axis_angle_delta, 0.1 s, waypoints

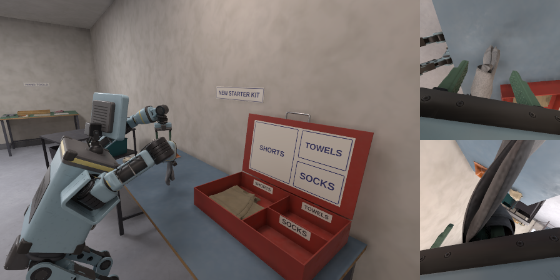R 542 69 1093, 36 85 -39, -70 -3 -72, 4. L 564 134 1178, 0 -1 -100, 95 -31 1, 75. Base. Camera -8 -1190 1561, 57 78 -26, 81 -59 1

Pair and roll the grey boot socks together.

right position: 0.0 0.1 0.1; rotation: 0.44 0.90 -0.05 1.5; gripper: 0.0
left position: 0.1 0.0 0.1
base: 0.0 0.0 0.0
